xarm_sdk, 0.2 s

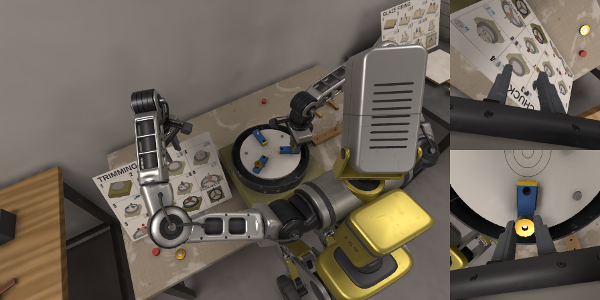R 291 9 179, 1 0 -100, 97 -24 0, 25. L 372 417 323, 0 0 -100, -60 80 0, 37. Base. Camera -108 385 895, 57 -16 -80, -42 -90 -12
right.set_servo_cartesian([290.9, 8.8, 178.6, 179.8, -0.3, 76.2])
right.set_gripper_position(195)
left.set_servo_cartesian([371.6, 416.9, 322.9, -179.8, 0.0, -143.2])
left.set_gripper_position(285)
base.move(0.0, 0.0, 0.0)

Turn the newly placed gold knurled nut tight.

right.set_servo_cartesian([290.9, 8.8, 176.6, 179.8, -0.3, 74.7])
right.set_gripper_position(0)
left.set_servo_cartesian([371.7, 417.1, 322.3, -179.8, 0.0, -143.2])
